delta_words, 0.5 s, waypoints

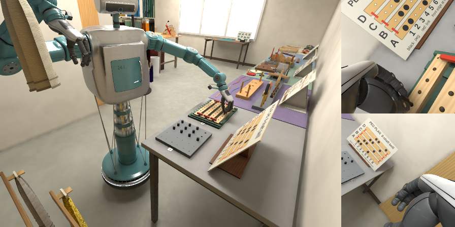R -328 163 638, 0 100 0, 88 0 -47, 33, tips 15 23 124, 24 71 125, 6 70 125. L 395 550 1016, 1 100 -1, -58 1 82, 6, tips 16 -37 125, 24 -59 125, 7 -58 126. Base. Camera 595, 2 50 86, 100 -4 0

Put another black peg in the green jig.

R right 0 tipaway 0 close 1t500500500 L down 14 close 6t500487496i499506498m499507497 B500500500
